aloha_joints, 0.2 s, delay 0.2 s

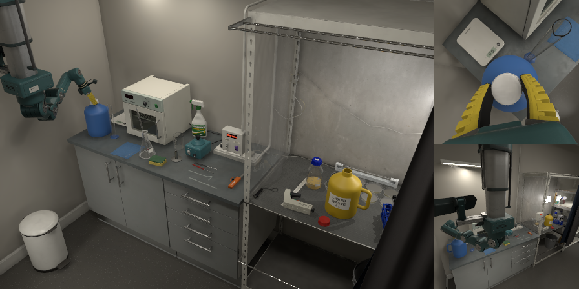R joints 55 55 31 11 -20 -89 66, 239 -577 241, -20 -32 -93, -84 54 0, 54. Torso joints 336. Base. Camera -1813 1051 1369, 47 -72 -51, -84 -54 -1
[0.957, 0.964, 0.549, 0.197, -0.354, -1.558, 1.160, 0.59, 0.336, 0.000, 0.000, 0.000]

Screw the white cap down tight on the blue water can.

[0.961, 0.953, 0.570, 0.203, -0.346, -1.557, 1.109, 0.77, 0.336, 0.000, 0.000, 0.000]
